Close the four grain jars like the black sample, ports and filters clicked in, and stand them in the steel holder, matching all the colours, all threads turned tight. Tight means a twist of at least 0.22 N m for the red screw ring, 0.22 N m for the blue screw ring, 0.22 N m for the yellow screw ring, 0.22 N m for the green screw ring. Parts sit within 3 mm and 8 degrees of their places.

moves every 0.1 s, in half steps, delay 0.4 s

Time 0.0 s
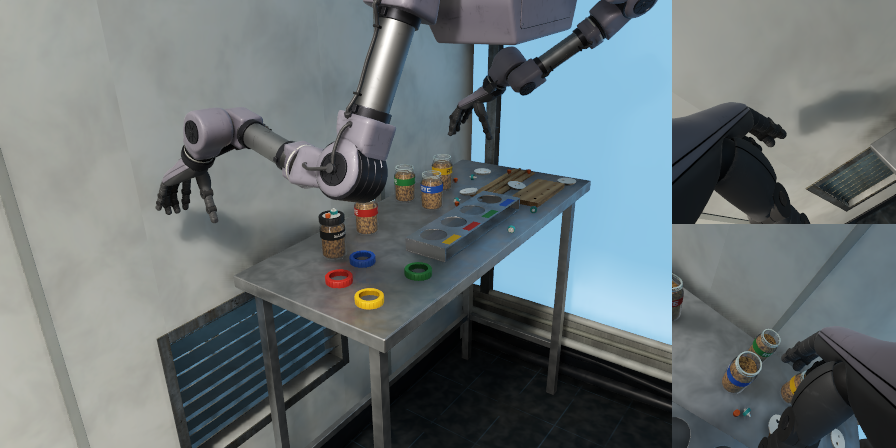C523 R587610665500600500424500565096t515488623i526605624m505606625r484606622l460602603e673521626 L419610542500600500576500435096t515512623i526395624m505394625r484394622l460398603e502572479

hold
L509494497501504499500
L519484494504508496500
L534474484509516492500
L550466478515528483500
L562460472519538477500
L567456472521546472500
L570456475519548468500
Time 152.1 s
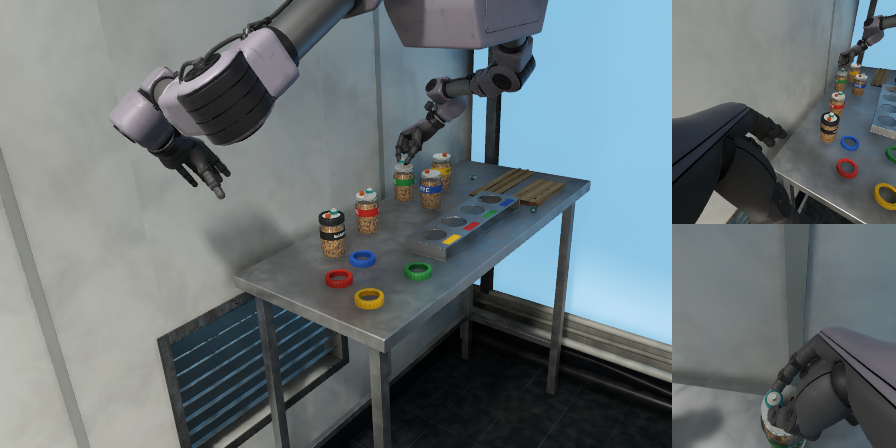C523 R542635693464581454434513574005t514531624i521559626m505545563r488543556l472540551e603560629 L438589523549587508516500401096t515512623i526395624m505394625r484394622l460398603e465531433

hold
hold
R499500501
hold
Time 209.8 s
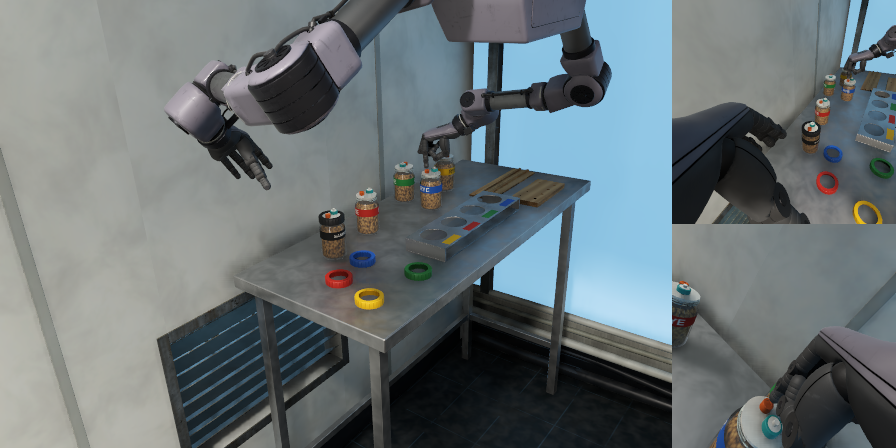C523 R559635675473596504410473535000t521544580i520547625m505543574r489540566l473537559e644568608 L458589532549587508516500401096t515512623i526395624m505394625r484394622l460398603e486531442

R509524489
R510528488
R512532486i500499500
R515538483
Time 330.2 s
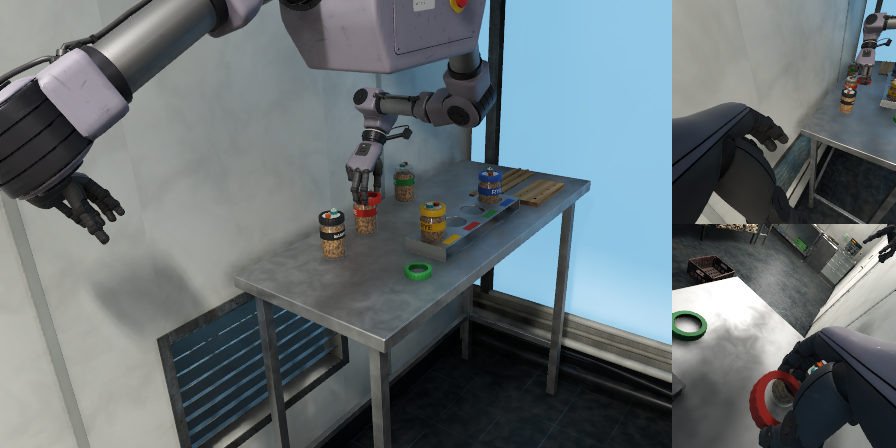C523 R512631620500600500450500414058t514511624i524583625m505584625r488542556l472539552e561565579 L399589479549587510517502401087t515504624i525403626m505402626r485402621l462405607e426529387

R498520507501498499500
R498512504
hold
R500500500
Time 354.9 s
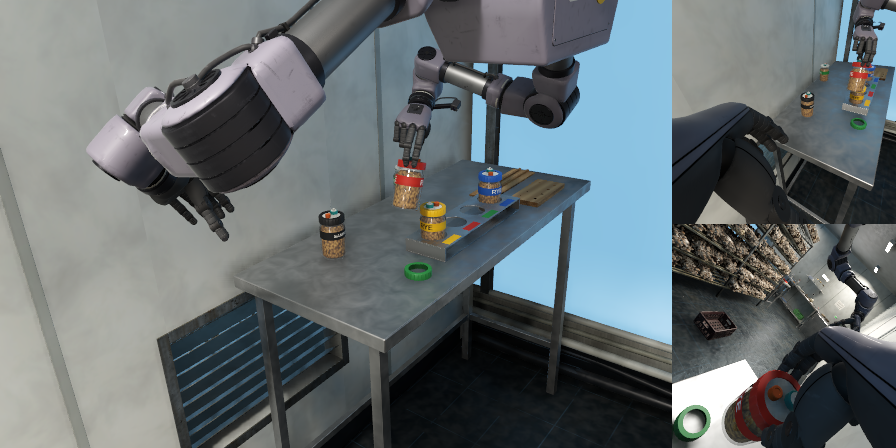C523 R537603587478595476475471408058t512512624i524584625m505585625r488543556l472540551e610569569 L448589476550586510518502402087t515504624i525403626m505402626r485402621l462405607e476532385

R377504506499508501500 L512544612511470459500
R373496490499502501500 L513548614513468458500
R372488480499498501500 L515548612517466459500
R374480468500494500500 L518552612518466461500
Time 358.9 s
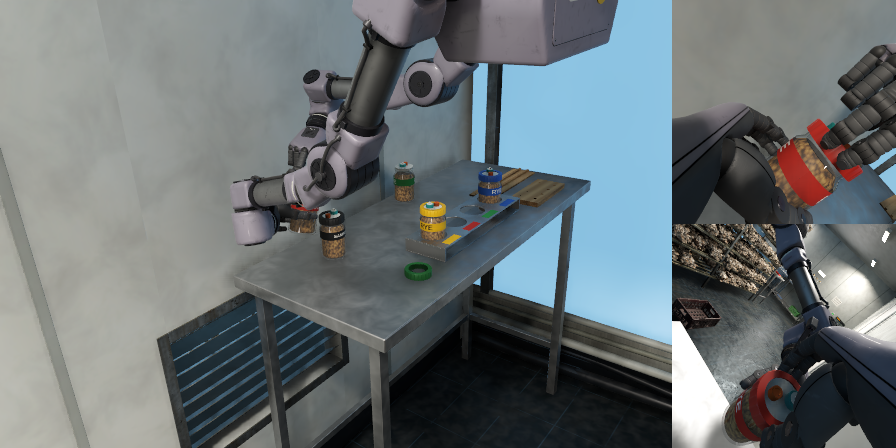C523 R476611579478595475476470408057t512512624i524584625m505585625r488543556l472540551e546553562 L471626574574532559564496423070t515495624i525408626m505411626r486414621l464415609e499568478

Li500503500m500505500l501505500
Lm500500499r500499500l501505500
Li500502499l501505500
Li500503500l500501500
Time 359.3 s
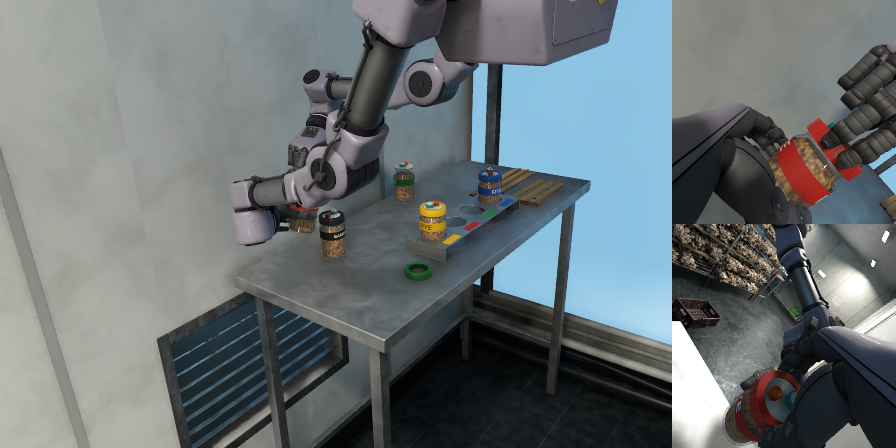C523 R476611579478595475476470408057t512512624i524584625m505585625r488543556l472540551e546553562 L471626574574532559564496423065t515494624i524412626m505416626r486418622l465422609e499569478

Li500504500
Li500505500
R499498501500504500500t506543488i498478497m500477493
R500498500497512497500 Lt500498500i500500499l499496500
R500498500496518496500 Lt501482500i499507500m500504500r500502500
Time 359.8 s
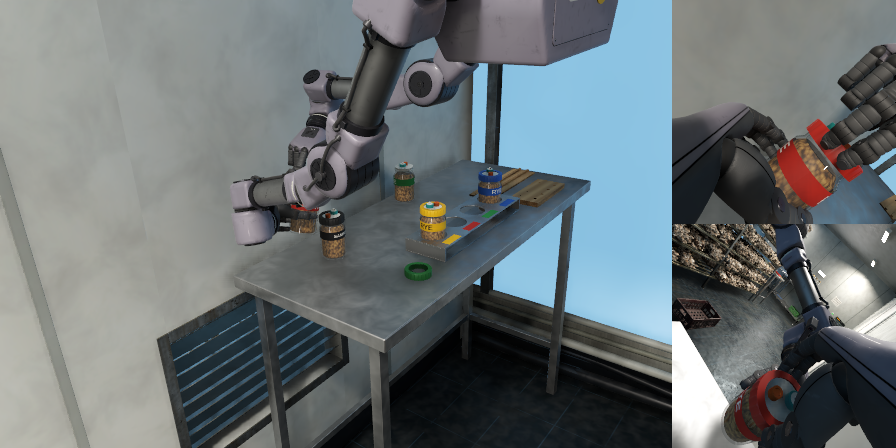C523 R476611579478594475476470408057t512512624i524584625m505585625r488543556l472540551e546553562 L471626574574532559564496423065t515496624i524416626m505417625r486417622l466425609e499568478

R500498500496520496500 Lt502466495i499516498m500508499r500504500
R497496500496520496500 L500500500500498500500t503456490i498523496m500512498r500506499l500501500
R500498500495522494500 Li498524496m500513498
R500498500496522496500 Lt504457489i498527495m500516497r500507499l500503500
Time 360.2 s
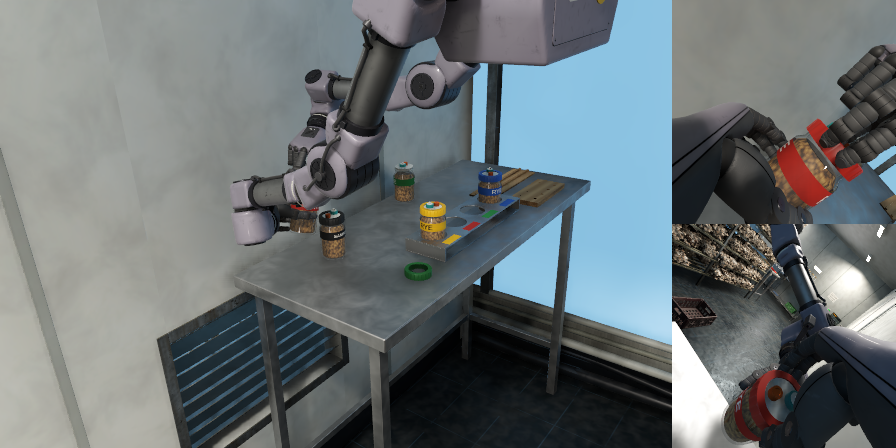C523 R476611579479595476469470410057t512512624i524583625m505584625r488543556l472540551e548556561 L471626574574532559564496423062t515494624i524417625m505417625r486417622l465422609e499568478

R500498500496522496500 Ll500503500
R499496501494520497500 Ll500503500
R499498501496514498500t511544488 Ll500503500
R499498501499510499500
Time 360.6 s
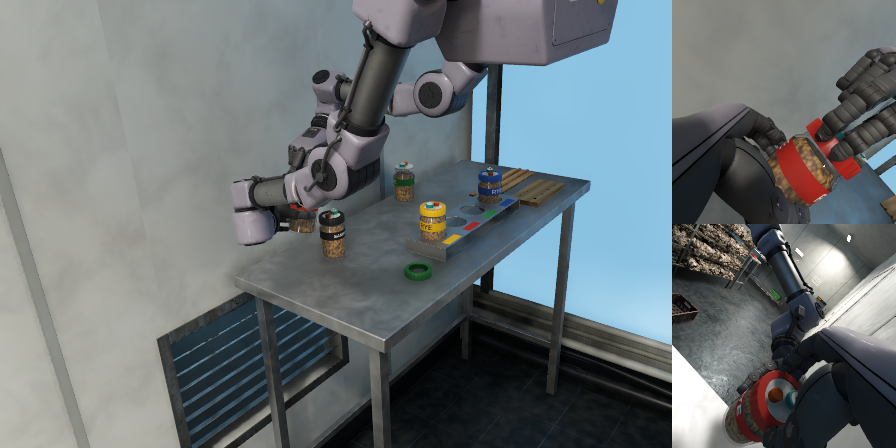C523 R476611579479595476455469416057t510512624i524583625m505585625r488543556l472540551e552560559 L471626574574532559564496423058t515490625i524417625m505417625r486417622l466422609e499569478

R500498500500498500500 L500500500500500500500
hold
hold
hold
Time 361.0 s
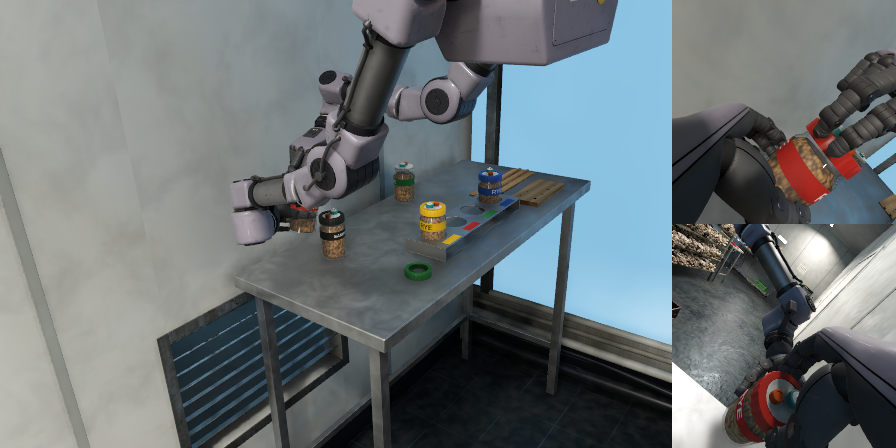C523 R476611579478595476447468422057t508512624i524583625m505585625r488543556l472540551e554562557 L471626574574532559563495423058t515491625i524417625m505417625r486417622l466423609e499568478

Rt511544487
R499498501500506500500
R499498501499510499500
R500498500499510499500
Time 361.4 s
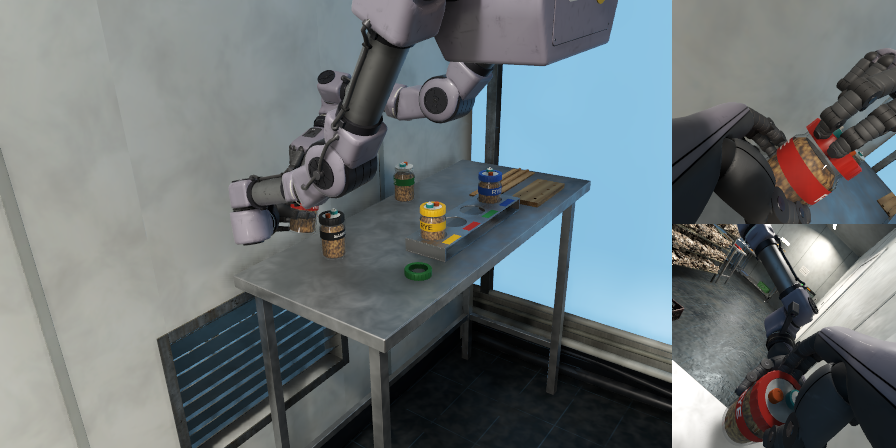C523 R476611579479595476449468420057t510511624i524583625m505584625r488543556l472540551e553561558 L471626574575532558563495422058t515491625i524418625m505418625r486418622l466424609e499568478

hold
hold
hold
R499498501500498500500 Lt501477497i499514498m500508498r500503500l500501500
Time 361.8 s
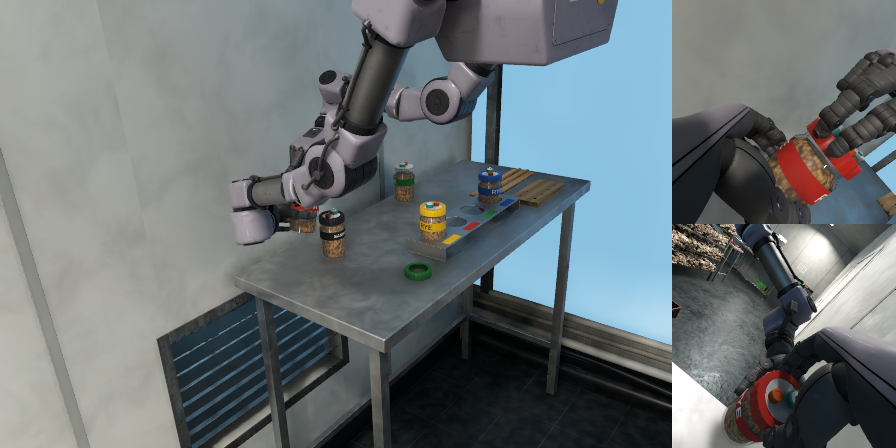C523 R476611579479595476446468422057t510512624i524583625m505584625r488543556l472540551e554562557 L471626574575532558562495422058t515491625i524418625m505418625r486418622l466424609e498568478

R499498501500494503500t512544487 L499500501501494501500t501500500i500501500m500501500r500501500l500500499
R499498501500496503500 Lt500501500i500499500m500499500r500499500l500499500
hold
R500498500 Lt500499500i500499500m500499500r500498500l500498501
R503496503 L499498499i500498500m500499500r500498500
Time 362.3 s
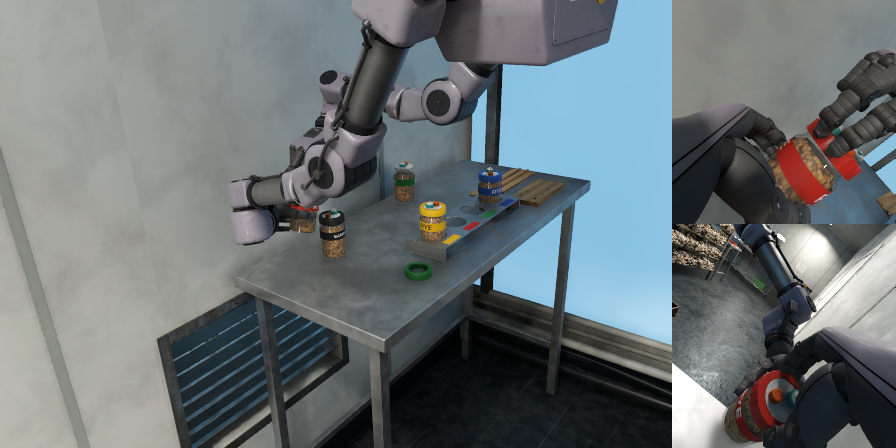C523 R476611579479595476448468420057t511511624i524583625m505584625r488543556l472540551e553561558 L471626574575532558562495422059t515492624i524418625m505418625r486418622l466424609e499568478

R517494509501504499500t502545486i498478496m500479494 L488494487t501503500i500495500m500495500r500495500l499495500
R539494518501506499500 L474486469499500501500t501506500i501492500m500491500r499492500l498490500
R564490527503508497500t501544487 L464474444498504504500t500508500i501490500m500490500r499490500l497487498
R586486540504512496500 L459466421496508507500t500508500i501489500m500490500r499489500l498488497
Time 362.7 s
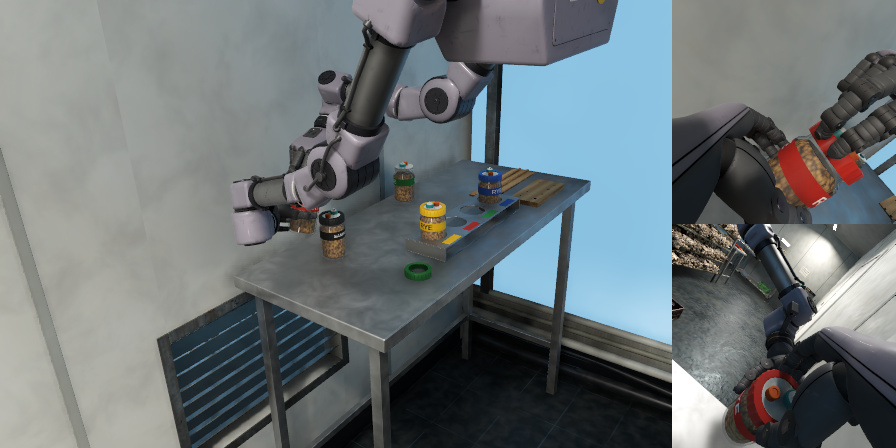C523 R476611579478595476449468420057t518511625i524583625m505583625r488543556l472540551e554562558 L470626574574532560564496423064t515495624i524416625m505416625r486416622l465422609e500569478

R599484544504516496500 L463460403491512514500i501494500m500494500r499494500
R609484552504518493500 L468454393488516519500t500502500i500498500m500498500l499495498
R610484550506520492500 L477454390488518519500i500501500
R609482552506520492500 L478454389488520522500i500501500
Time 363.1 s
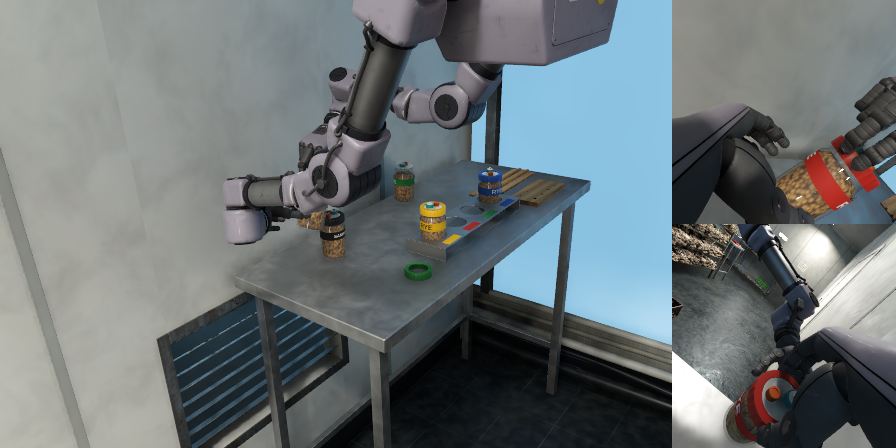C523 R486610584479595479445471422057t516511624i524583625m505583625r488543556l472540551e565568558 L465622565574534558563496422079t515501624i525406626m505406626r485407622l463410609e500572469

R612482552506522492500t502544487i498478497 L480454385488522525500
R610484550506522492500 L484454386488524525500
R613484553506524492500 L481452383489524527500
R610484550504522493500 L484454386491524528500
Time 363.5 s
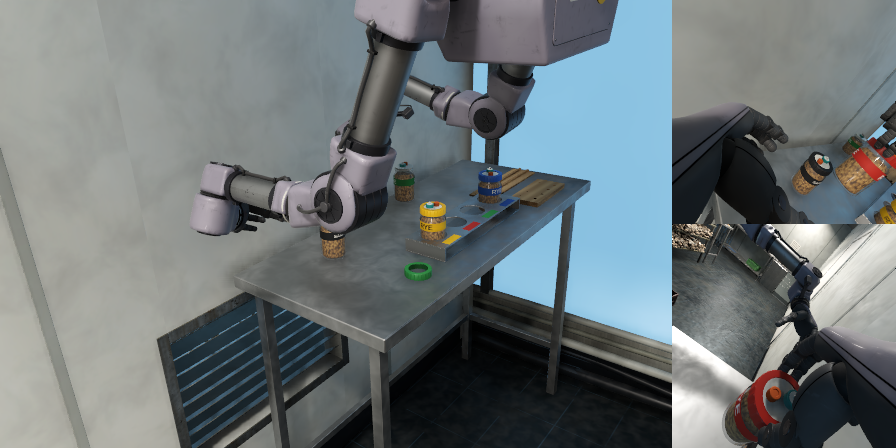C523 R509606594481597486433477429057t515511624i524583625m505583625r488543556l472540551e590572563 L458613542574549546554498416087t515504624i525402626m505403626r485402622l462405607e500576450

R613488553505522490500 L484454383491524528500
R609498552505522490500 L485456385492522527500
R607514550505522490500 L484456386495520524500
R605530547503520492500 L485458391496520523500
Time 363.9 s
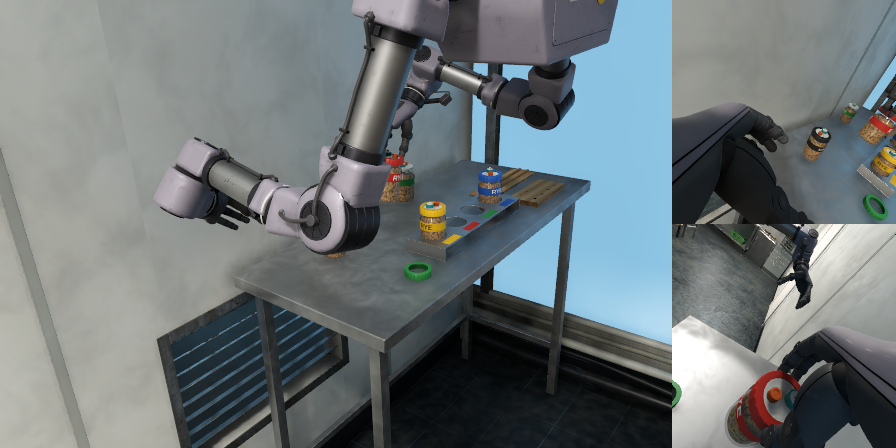C523 R533603605485599493421484441057t513511624i524583625m505584625r488543556l472540551e620565572 L454604517568567530541499409086t515504624i525403626m505403626r485402622l462405607e494572428

R586552542503518492500 L486464403497516520500
R564570533503516492500 L487468419498512516500
R539580518503514494500 L489476439498508510500
R521580508503512494500 L491484459500506506500
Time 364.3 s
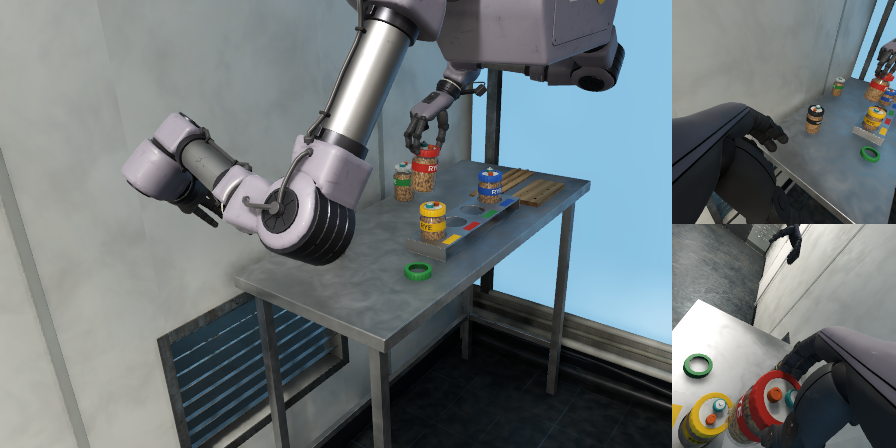C523 R556605616492600498412492454057t512511624i524583625m505584625r488543556l472540551e643546580 L451595493557580516526501403086t515504624i525403626m505403626r485402622l462405607e485555400

R507564504 L496492479
R501544501502504496500 L499496490
R499520501 L501500499500500500500
R500508500
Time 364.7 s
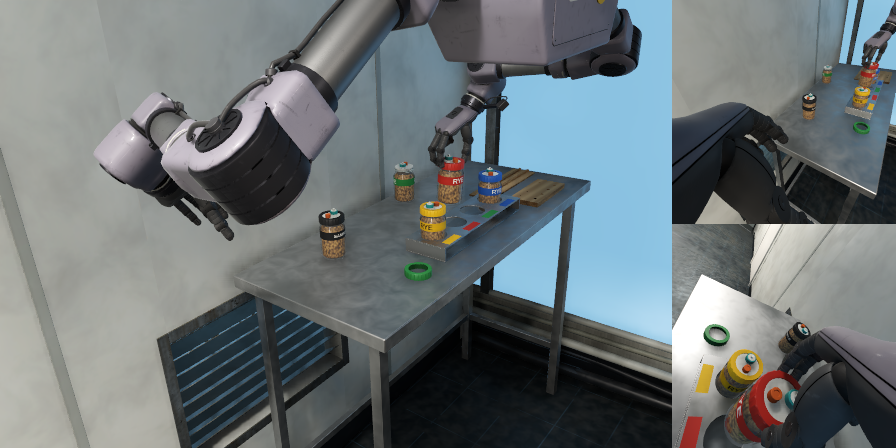C523 R569620621496600500407496464057t512511624i524583625m505584625r488543556l472540551e643550575 L448590477549586511518502402086t515504624i525403626m505403626r485402622l462405607e476533385

hold
hold
hold
hold
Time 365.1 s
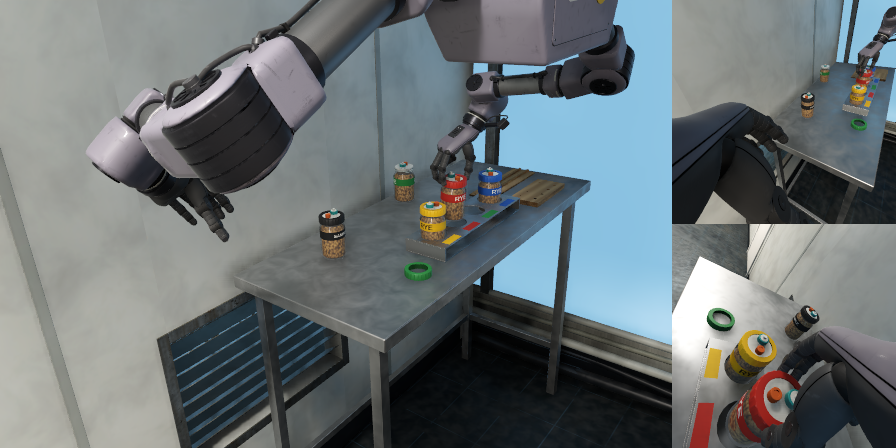C523 R569628622498600501406499467057t512511624i524583625m505584625r488543556l472540551e640555572 L448589475549587510517502401086t515504624i525403626m505403626r485402622l462405607e475529384

R500502503494500497500
R500506503490500495500
R497510503493500496500
R499514501
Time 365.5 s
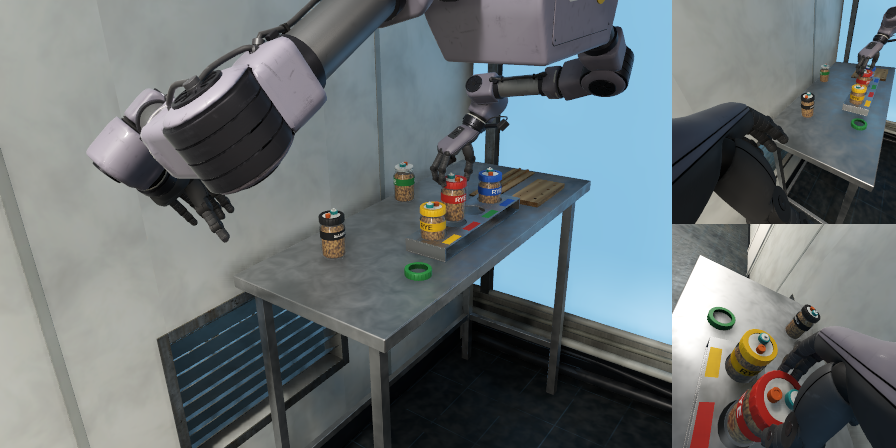C523 R569628622499600501406499466057t512511624i524583625m505584625r488543556l472540551e640555572 L448589475549587510517502401086t515504624i525403626m505403626r485402622l462405607e475529384

R500520500
R501522501
R500524503
R499522501
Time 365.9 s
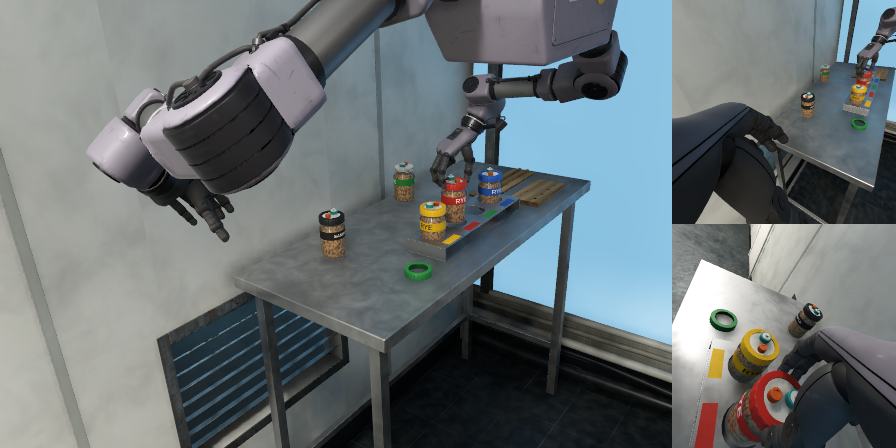C523 R569630622501600496406500466057t512511624i524583625m505584625r488543556l472540551e635557573 L448589475549587510517502401086t515504624i525403626m505403626r485402622l462405607e475529384

R500518500
R500514500
R500508500
R499504501
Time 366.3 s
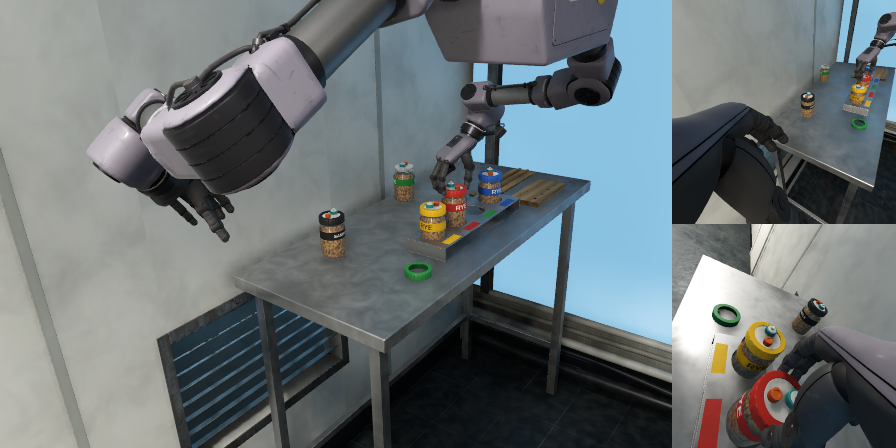C523 R569636622501600496406500466057t512511624i524583625m505584625r488543556l472540551e632560572 L448589475549587510517502401086t515504624i525403626m505403626r485402622l462405607e475529384

hold
R500498500
hold
hold
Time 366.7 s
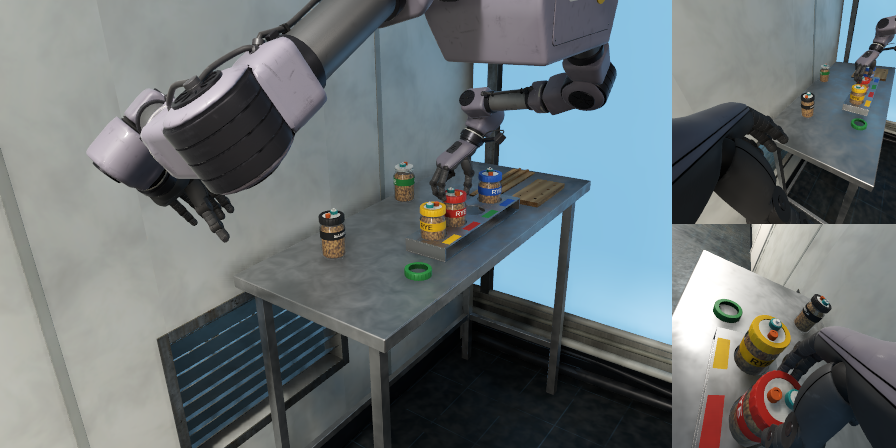C523 R569639622501600496406500466057t512511624i524583625m505584625r488543556l472540551e630561571 L448589475549587510517502401086t515504624i525403626m505403626r485402622l462405607e475529384

hold
hold
R500500503t503523497i499489499m500488498
Rt501500500i500499500m500499500
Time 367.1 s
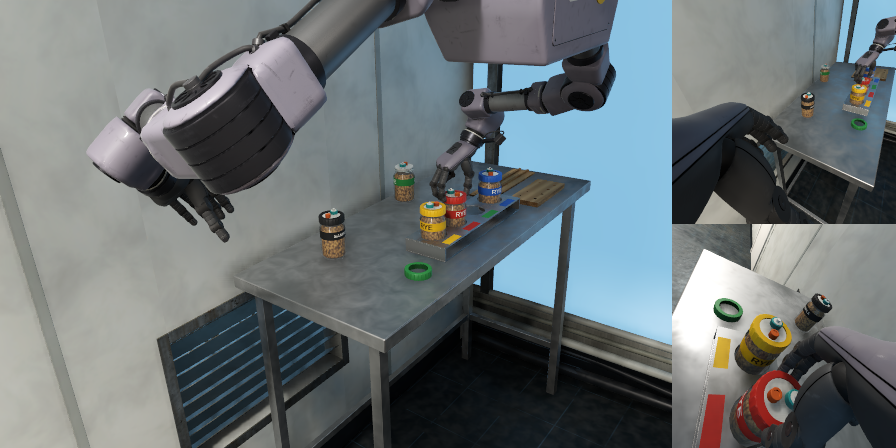C523 R569639622501600496406500466057t512511624i524583625m505584625r488543556l472540551e630561571 L448589475549587510517502401086t515504624i525403626m505403626r485402622l462405607e475529384

R500500500t500499500i500501500m500501500
hold
Rt500501500i500501500m500501500
Rt500501500i500501500m500501500
Rt500497499i500505500m500505500
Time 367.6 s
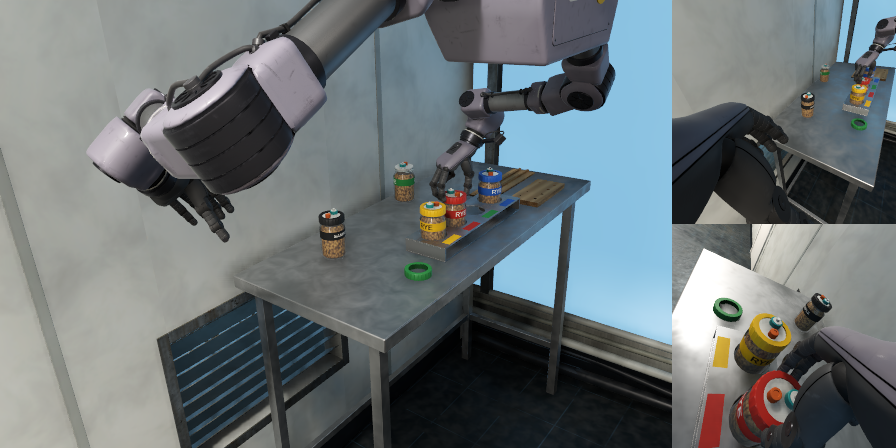C523 R569639622501600497406500466060t512509624i524584625m505585625r488543556l472540551e630561571 L448589475549587510517502401086t515504624i525403626m505403626r485402622l462405607e475529384

Rt502492499i501508500m500509500r500498505l500499504
Rt503489500i501510500m500510500r500499505l501498505
Rt502493500m500507500r500500506l501498507
Rt501498501i500503500m500503500r500499506
Ri500499500m500499500l500500503
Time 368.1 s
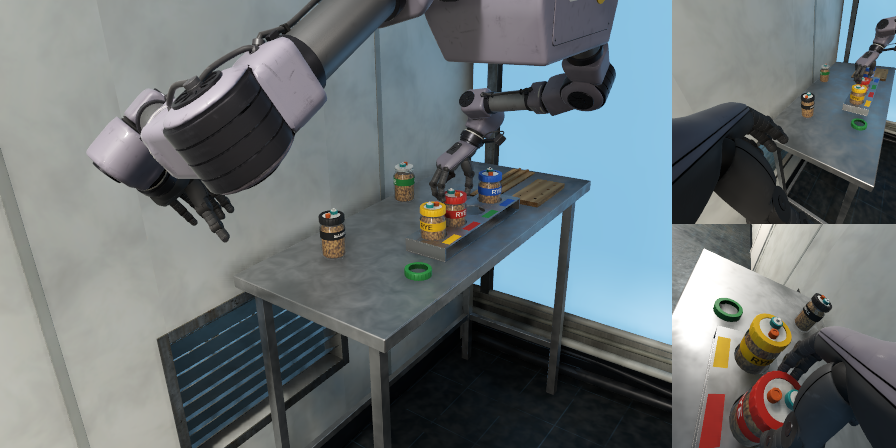C523 R569639622501600496406500466066t512507624i524588626m505589625r488543556l472540551e630561571 L448589475549587510517502401086t515504624i525403626m505403626r485402622l462405607e475529384

Rr500499503
Rt500501500i500498500m500497500l500500501
Ri500498500r500500501
Rm500498500
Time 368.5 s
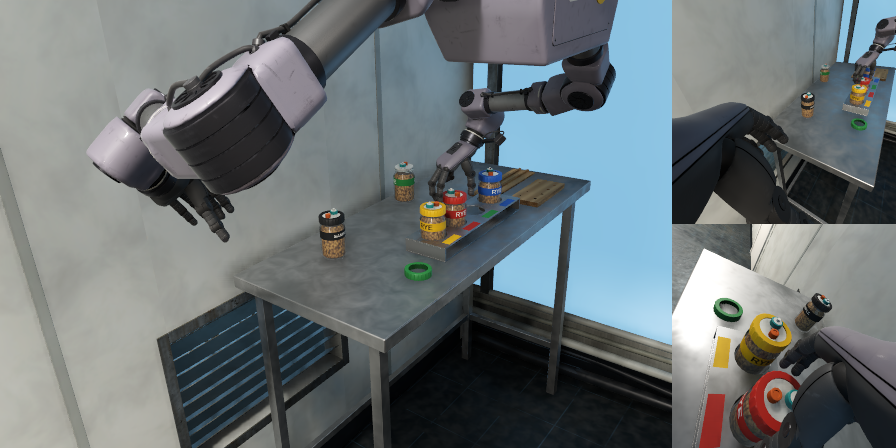C523 R569639622501600496406500466083t514499624i525596626m505597625r489541564l473537558e630561571 L448589475549587510517502401086t515504624i525403626m505403626r485402622l462405607e475529384

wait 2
R501478499t500499500i500501500m500501500
R499456496
R492442483 L500500500
R479444463
R462462434501498501500
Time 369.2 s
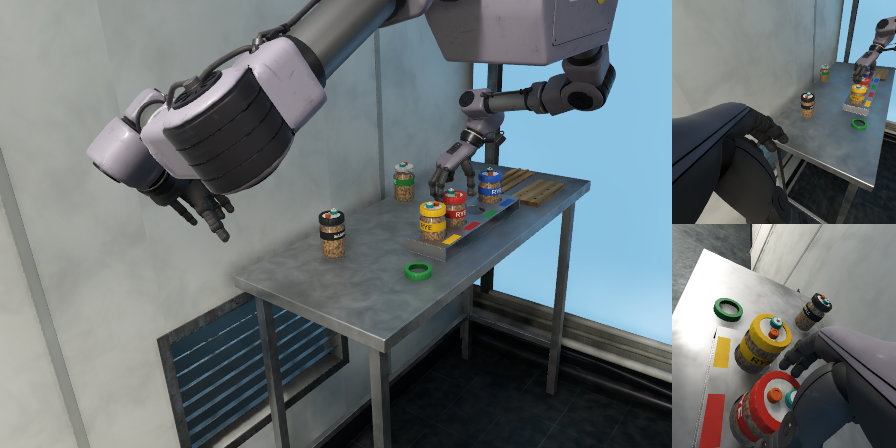C523 R569639622501600496406500467078t515500624i525593626m505594625r489540566l473537559e631561571 L448589475549587510517502401086t515504624i525403626m505403626r485402622l462405607e475529384

R449488408
R441516393
R440534392501502501500
R438544393
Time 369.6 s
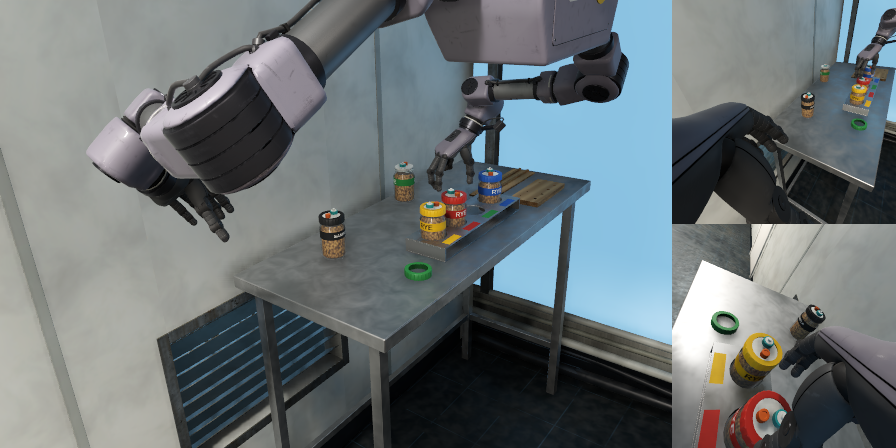C523 R566627616502600497406501466080t515499624i525594626m505595625r489540566l473537559e639558569 L448589475549587510517502401086t515504624i525403626m505403626r485402622l462405607e475529384

R440552392501500501500
R441558399501500501500
R448562406
R454566419
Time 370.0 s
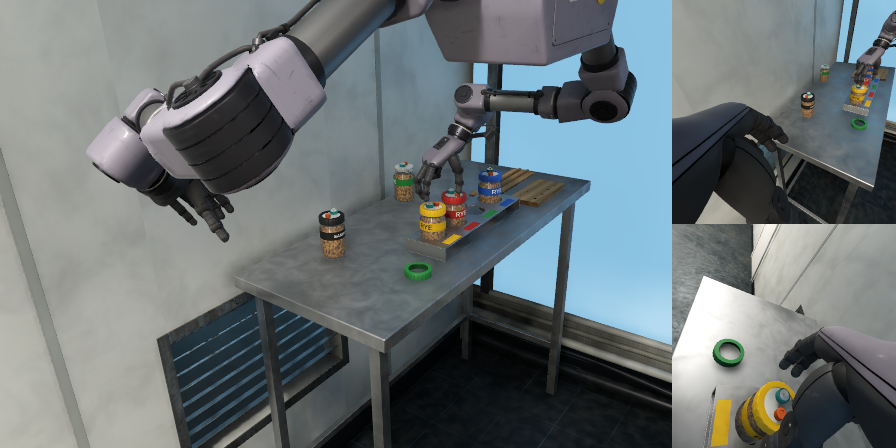C523 R554631595501600498406500467080t515499624i525594626m505595625r489540566l473537559e631570548 L448589475549587510517502401086t515504624i525403626m505403626r485402622l462405607e475529384

R468562442503500500500
R483552470
R492540486
R499524499
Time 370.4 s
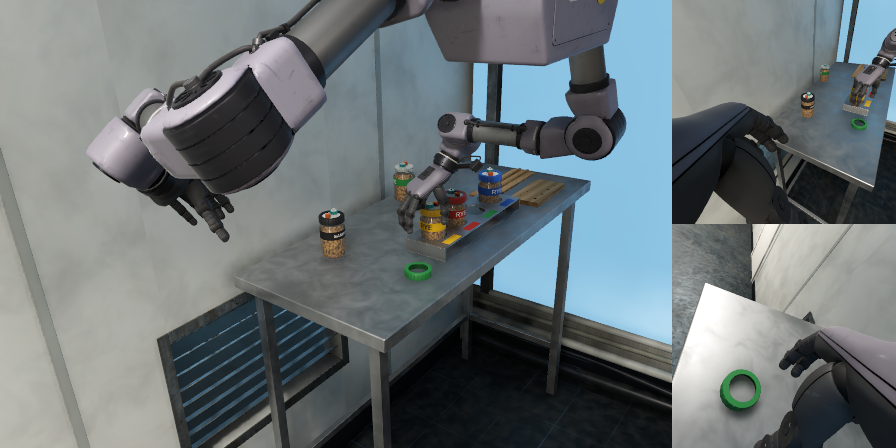C523 R542644574500600499406500467080t515499624i525594626m505595625r489540566l473537559e615578526 L448589475549587510517502401086t515504624i525403626m505403626r485402622l462405607e475529384

R500510500
hold
R500500500
hold
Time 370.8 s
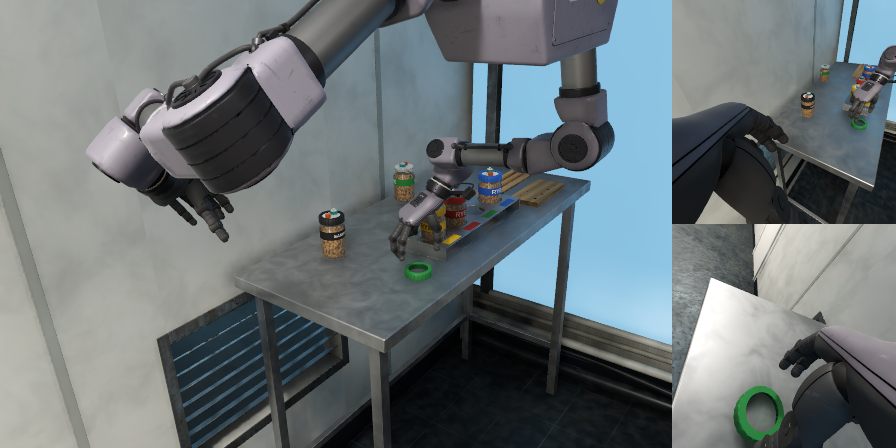C523 R539654568500600500406500467080t515499624i525594626m505595625r489540566l473537559e610578522 L448589475549587510517502401086t515504624i525403626m505403626r485402622l462405607e475529384

hold
R500508500
R500516500
R499522501
R500526503
R500528503
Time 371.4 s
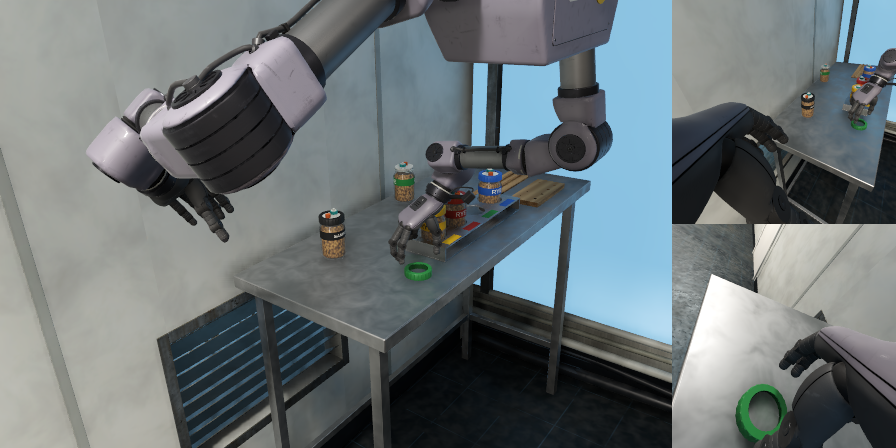C523 R539655568500600500406500467080t515499624i525594626m505595625r489540566l473537559e609578522 L448589475549587510517502401086t515504624i525403626m505403626r485402622l462405607e475529384

R500528500t500502500i500499500m500498500
R500524500t500505500i500496500m500495500
R500520500i500496500m500495500
R500512500t500505500i500496500m500495500
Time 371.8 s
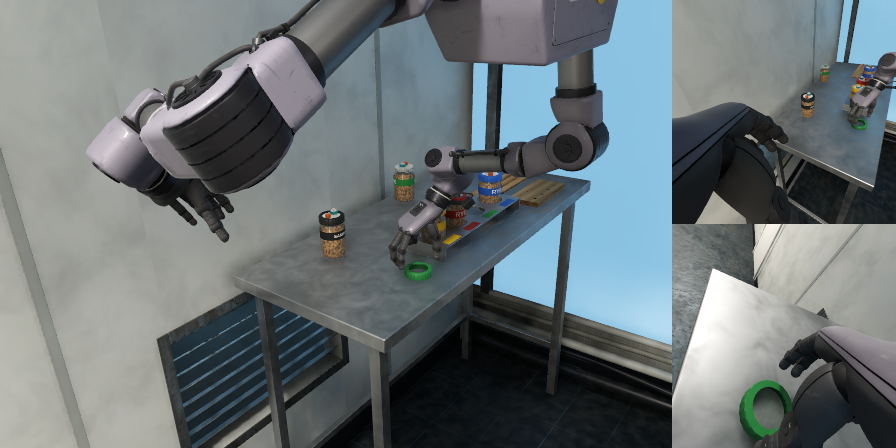C523 R539660568500600500406500467080t515499624i525594626m505595625r489540566l473537559e608579524 L448589475549587510517502401086t515504624i525403626m505403626r485402622l462405607e475529384

Rt500505500i500495500m500495500
Rt500505500m500495500
Rt500505500i500495500m500495500
Rt500504500i500495500m500495500
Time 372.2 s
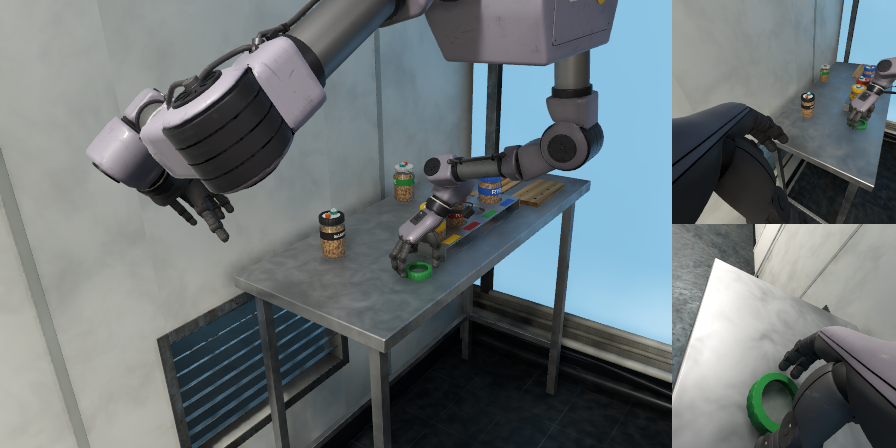C523 R539664568500600500406500467072t515503624i524590626m505590625r489540566l473537559e606579525 L448589475549587510517502401086t515504624i525403626m505403626r485402622l462405607e475529384

Rt500499500i500495500m500500501
Rt501500500i500501500
Rt501512500i500496500m500495499r500500499l500500499
Rt501524498i499491500m500489498r500500497l500500497
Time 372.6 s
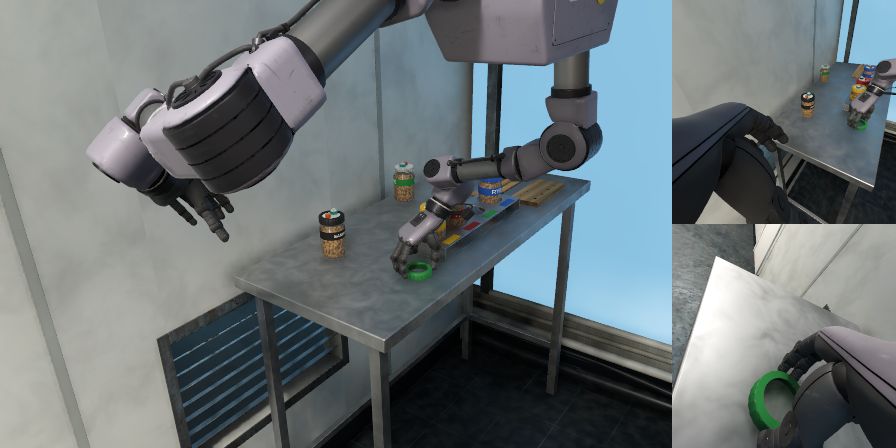C523 R538665568500600500406500467061t515508624i524584625m505584625r489540566l473537559e606579525 L448589475549587510517502401086t515504624i525403626m505403626r485402622l462405607e475529384

Rt502531495i499485499m500485497
R500498503r500500497
R494484511t502530495i499484498m500484497r500500497l500500498
R485470522500498500500t502529495l500500498
R470456544500492500500r500500497l500500498
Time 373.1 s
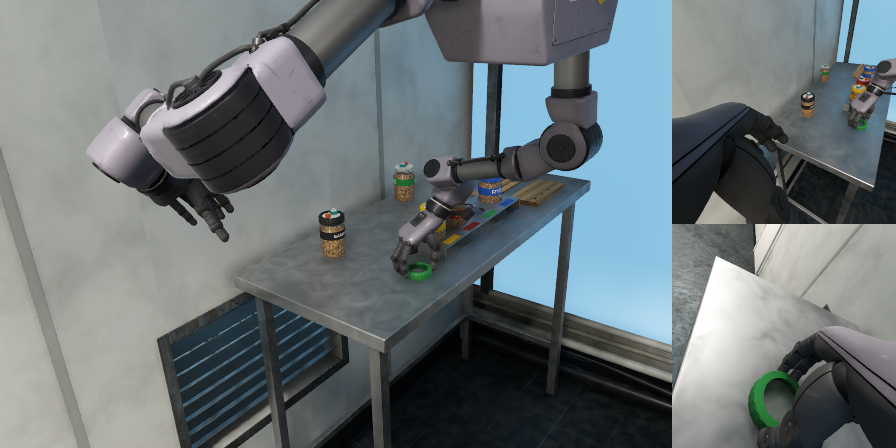C523 R538665568500600500406500467059t515510625i524583626m505584625r489540564l473538557e606579525 L448589475549587510517502401086t515504624i525403626m505403626r485402622l462405607e475529384

R457446565500488500500r500501497l500501498
R452440583500484500500
R457438592500482500500i499485498r500501497l500501498
R474434601500480500500
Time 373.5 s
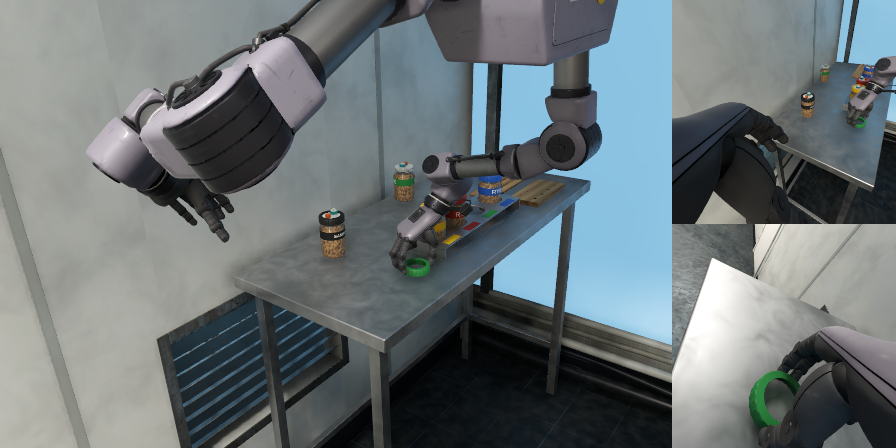C523 R536661571500600500406500466058t514511625i524583626m505584625r489540561l473538555e605579528 L448589475549587510517502401086t515504624i525403626m505403626r485402622l462405607e475529384

R494432605499478499500
R514432605499478499500r500501499l500501499
R524438598500482500500
R530446584500484500500
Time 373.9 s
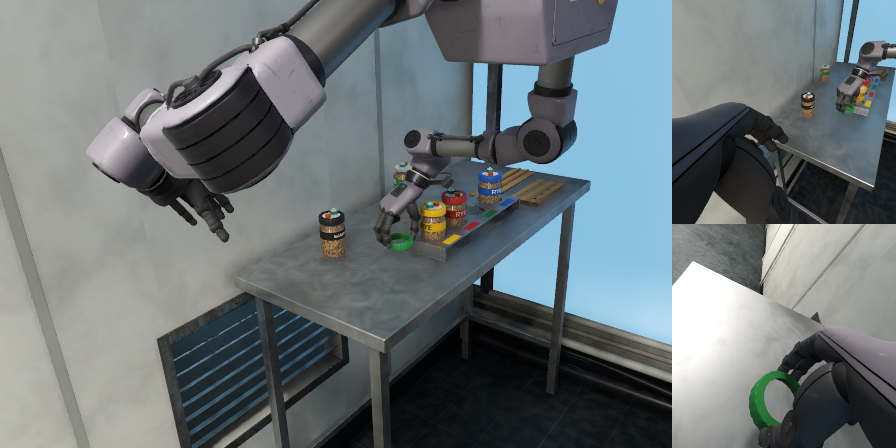C523 R527648589500600500411500455058t514511625i524583626m505584625r488541557l473539553e597578546 L448589475549587510517502402086t515504624i525403626m505403626r485402622l462405607e475529384

R529456569500488500500
R522470550500492500500
R516480534500494500500
R508490517
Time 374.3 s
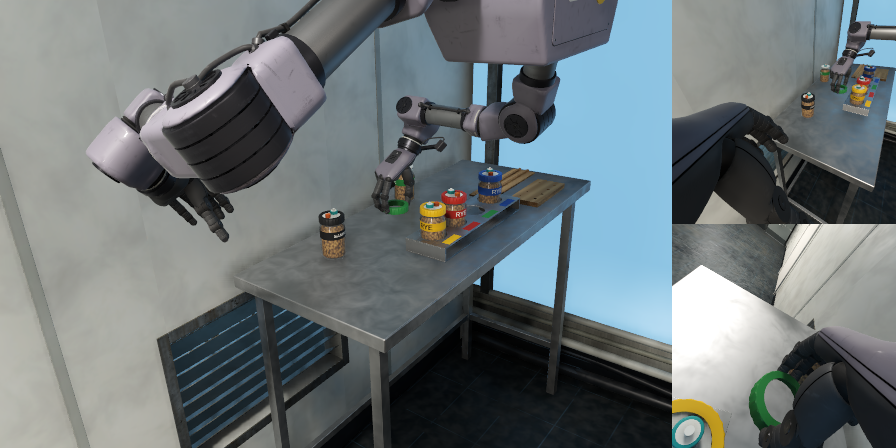C523 R531634610500600500419500442058t514510625i524583625m505584625r488542556l472539552e596571565 L448589475549587510517502402086t515504624i525403626m505403626r485402622l462405607e475529384

R504494507
hold
hold
hold
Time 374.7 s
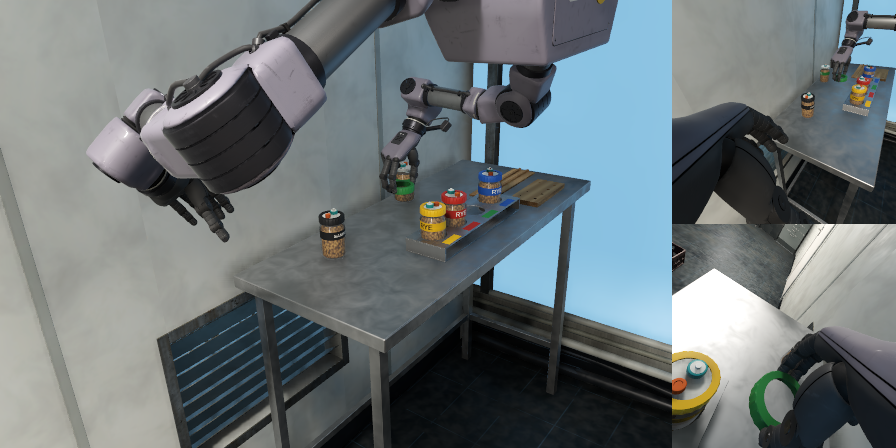C523 R535628620500600500422500437058t514510625i524583625m505584625r488542556l472540552e596568573 L448589475549587510517502401086t515504624i525403626m505403626r485402622l462405607e475529384

B501497500
Rt504530494r500501500l500501499 B505490500
B511478500
B517467500
B522457500
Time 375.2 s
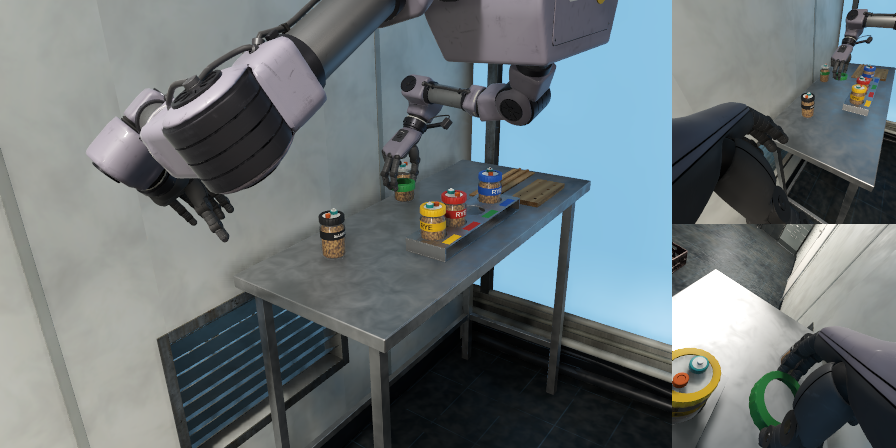C523 R535628620500600500422500437058t514510625i524583625m505584625r488542556l472540552e597568573 L448589475549587510517502401086t515504624i525403626m505403626r485402622l462405607e475529384

B525450500
B527444500
B529441499
B529442499
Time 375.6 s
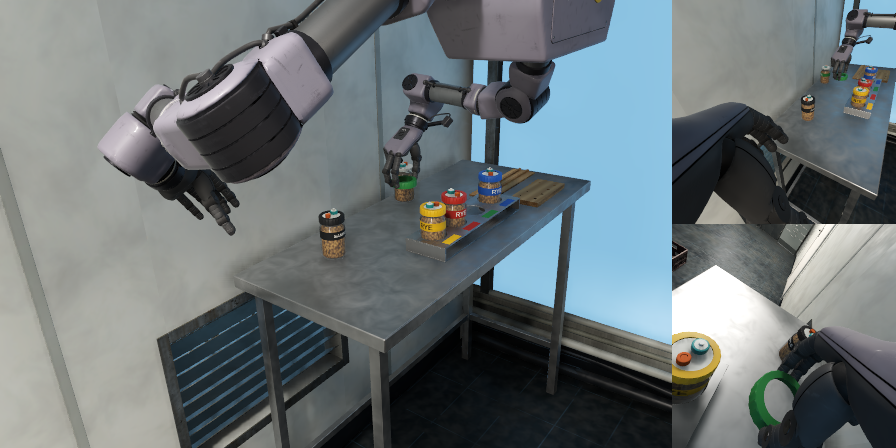C523 R538628631500600500422500437058t515511624i524583625m505584625r488543556l472540551e600568587 L451589486549587511517502402086t515504624i525403626m505403626r485402622l462405607e479529398

B528444500
B526449500
B523455500
B518464500
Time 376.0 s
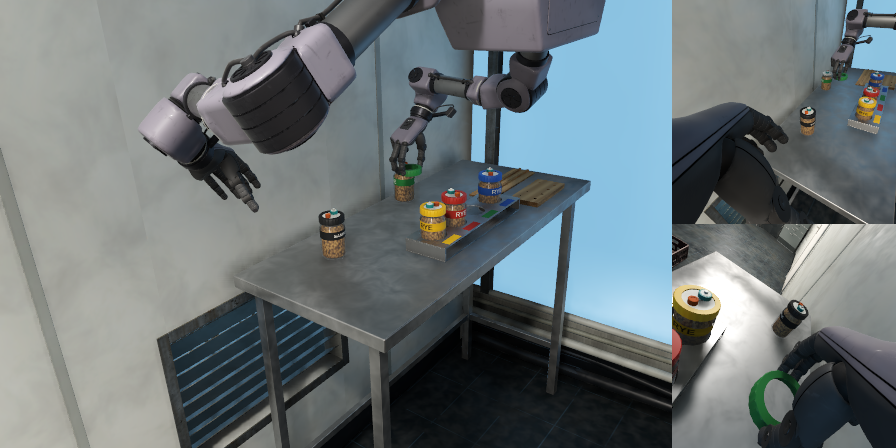C523 R545628657500600500422500437058t515511624i524583625m505584625r488543556l472540551e607568613 L458589512549587510517502401086t515504624i525403626m505403626r485402622l462405607e485529424

Rt502529495 B512475500
B506487500
hold
hold
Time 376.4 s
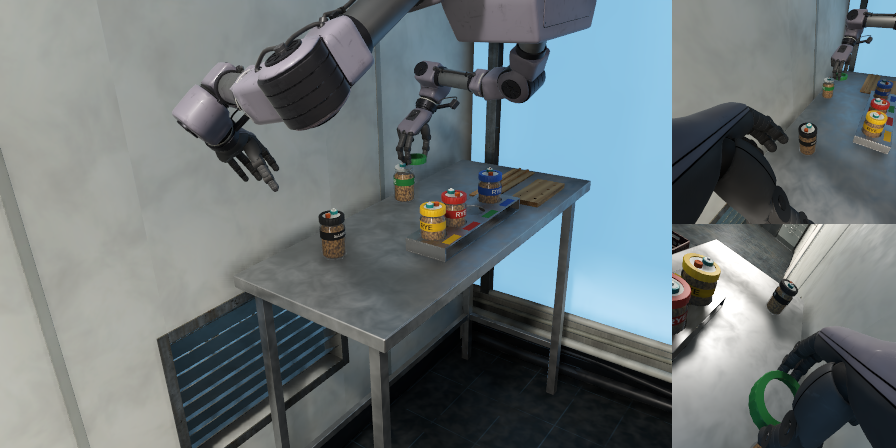C523 R551628680500600500422500437058t515511624i524583625m505584625r488543556l472540551e612568634 L463589535549587510517502401086t515504624i525403626m505403626r485402622l462405607e491529445

hold
hold
hold
hold
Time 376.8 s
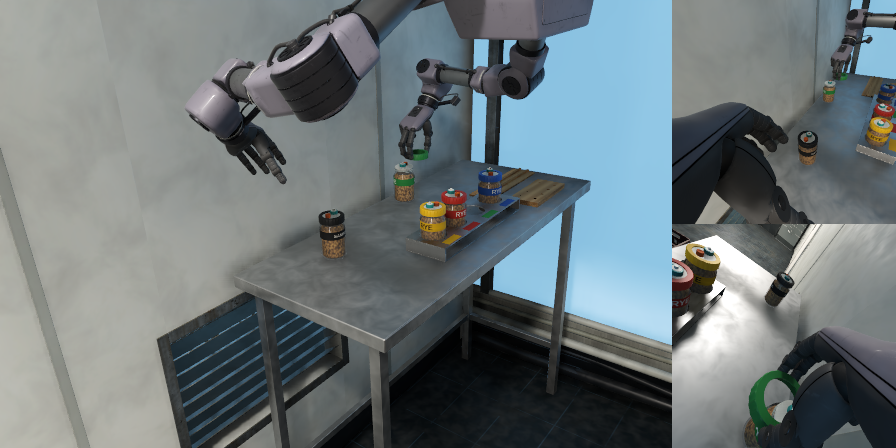C523 R552628685500600500422500437058t515511624i524583625m505584625r488543556l472540551e613568637 L465589540549587510517502401086t515504624i525403626m505403626r485402622l462405607e492529449

R491498508
R478500518
R462506530
R456514535
